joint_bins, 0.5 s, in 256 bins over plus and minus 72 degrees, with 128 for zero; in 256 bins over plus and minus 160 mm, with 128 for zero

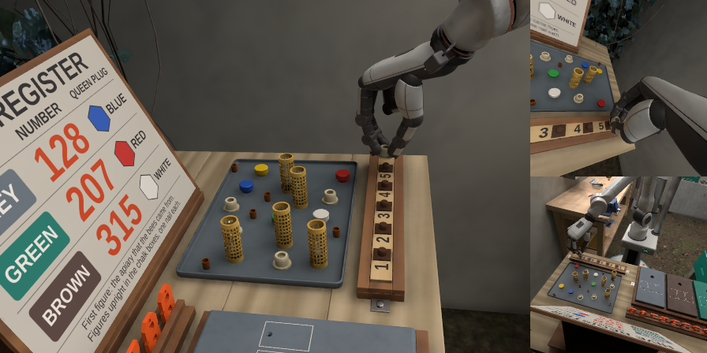R joints 34 1 122 5 19 -17, 538 -286 73, 6 -3 -100, 86 -50 7, 7, tips 21 53 176, 34 81 178, 9 82 177, -14 62 79, -31 60 72. Torso joints 431. Camera 479 542 498, 28 -82 -50, -96 -27 -9

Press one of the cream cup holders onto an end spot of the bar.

128 129 128 127 128 130 0 128 128 128 128 128 128 128 128 128 128 128 128 128 128 128 128
